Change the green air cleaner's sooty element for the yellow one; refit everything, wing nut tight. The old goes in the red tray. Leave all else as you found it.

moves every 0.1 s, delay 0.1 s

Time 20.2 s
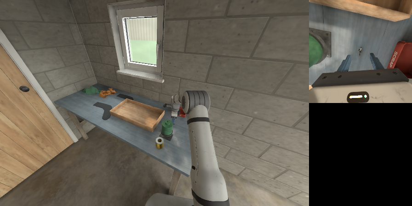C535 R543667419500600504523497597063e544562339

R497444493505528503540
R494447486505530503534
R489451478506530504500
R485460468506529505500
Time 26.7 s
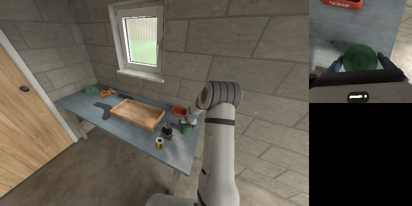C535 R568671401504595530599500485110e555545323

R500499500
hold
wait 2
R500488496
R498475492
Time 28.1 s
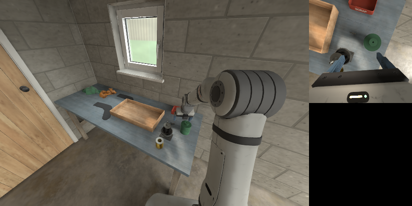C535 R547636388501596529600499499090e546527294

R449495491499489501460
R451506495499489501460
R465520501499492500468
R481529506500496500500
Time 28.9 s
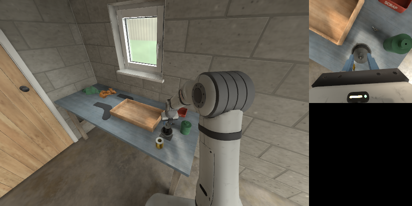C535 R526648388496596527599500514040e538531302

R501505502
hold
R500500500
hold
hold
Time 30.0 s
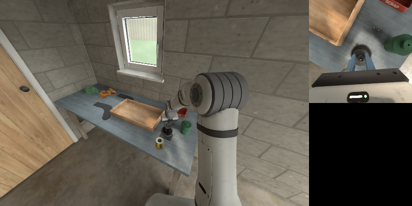C535 R526649388496596528599500514023e538531303

hold
hold
hold
R500489499
R500477499
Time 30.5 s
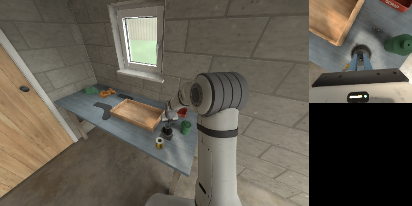C535 R526649388496596527599500514017e538531302

R500465499
R502462499
R508470495499501500500
R517485490500503500500
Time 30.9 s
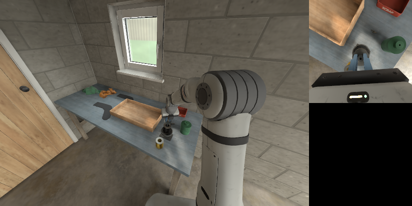C535 R526637388496596528599500514017e539528296

R528505485500506500500
R535520482500508500500
R537531481500508500500
R535536481500508500500
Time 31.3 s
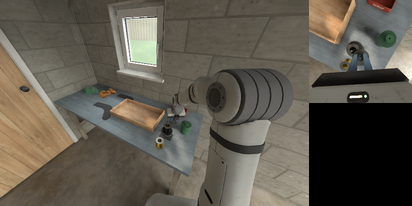C535 R539639381498596528600500505017e544526292

R531540483500508500500
R528542485499507499500
R524545487500506499500
R518547490500505500500
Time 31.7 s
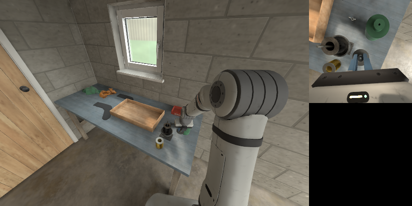C535 R552656375501596527600500494017e548529300

R511547494
R505544497
R501533499
R500521500
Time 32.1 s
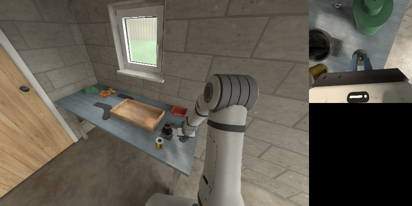C535 R556674372502596527600501491017e550536311

R500513500
R500510500
R500505500
hold
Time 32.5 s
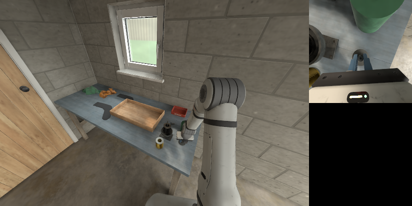C535 R556681372502596527600500491017e551540317

hold
R500500500500500500523
hold
R500499500
hold
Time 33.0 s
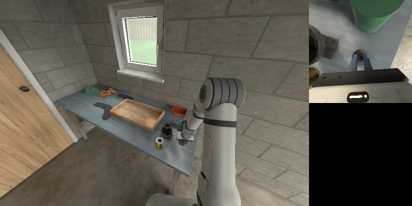C535 R556681372502596527600500491023e551540317

hold
hold
hold
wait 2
R497488498500500500540
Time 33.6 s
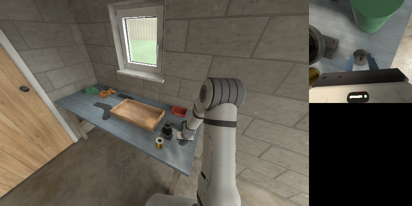C535 R556681372502596528600500491040e551540317

R492475498501498500540
R484462499502496499540
R477456503502495499537
R472454506502493500500
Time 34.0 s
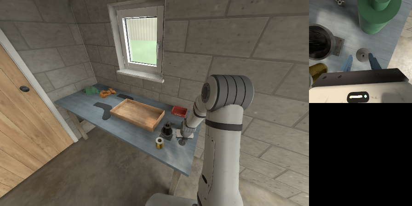C535 R551669372502596529600500495058e547532305

R470455508502492501500
R467458513502492500500
R464464516502492500500
R466480520502492501500
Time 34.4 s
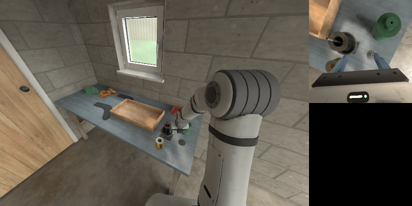C535 R540652376499595532600500505082e543527295

R471498523502494501500
R480517522502496500500
R487528519
R495528513501499501500
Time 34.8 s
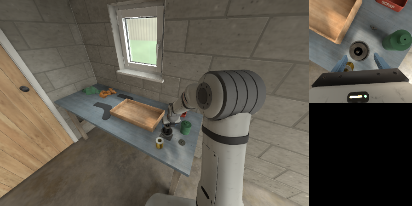C535 R528650384496594534599499514082e539529299

R498521509
R500511504
hold
hold
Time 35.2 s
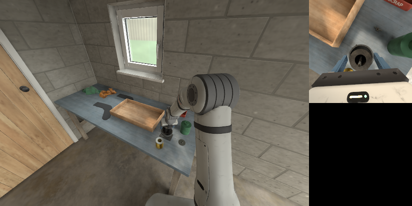C535 R526659389495594535599500514082e538534308

hold
R500500500500500500460
R500500500500500500460
R500500500500500500460
R500499500500500500460
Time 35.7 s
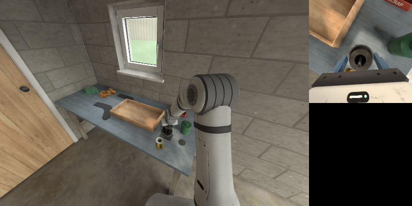C535 R526659389495593535599500514071e538534308

R500499500500500500460
R500500500500500500460
R500500500500500500490
R500500500500500500490
R500500500500500500490
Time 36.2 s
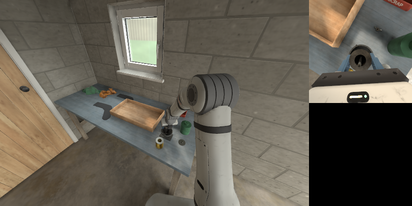C535 R526659389495593535599500514057e538534308

hold
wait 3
R500488499
R500474499
R500458499
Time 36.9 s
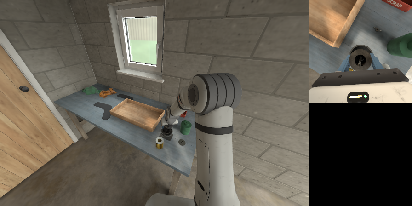C535 R526654388495593535599500514057e538532304

R500449500
R500443500
R501445501
R504454508500501500500
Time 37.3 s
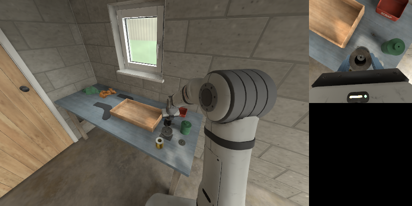C535 R526631389495593535599500514057e540526291

R509467517500502500500
R517485532500504500500
R524500543500506500500
R527511549500506500500
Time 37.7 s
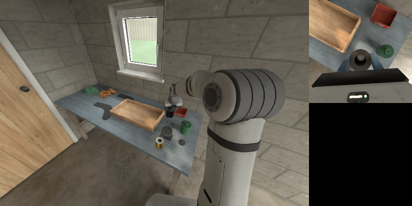C535 R533623401497594535600500509057e542528297

R527516548500505500500
R527519547501505500500
R526521546501505499500
R526523546501505499500
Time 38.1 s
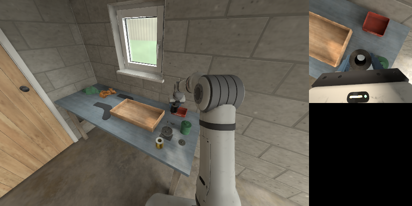C535 R544631421499594535600500501057e544539316

R526524546501504500500
R525526545501504500500
R524527544501504500500
R523527544501503500500
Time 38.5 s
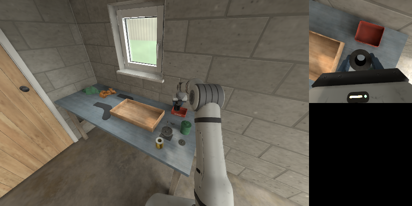C535 R554642440502594535600500495057e549555333

R524528543501503500500
R523530541501503500500
R520530537
R514526526501502499500
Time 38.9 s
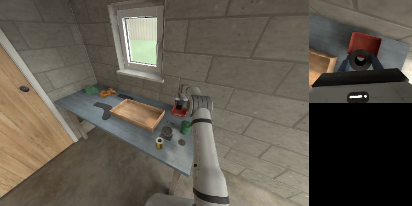C535 R562653456503594535600500491057e552571344

R508520515
R502510506
hold
R500500500
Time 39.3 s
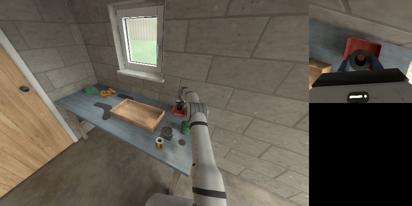C535 R566660462504594535599500490057e554585351

hold
R500501500
R500510500
R500519499
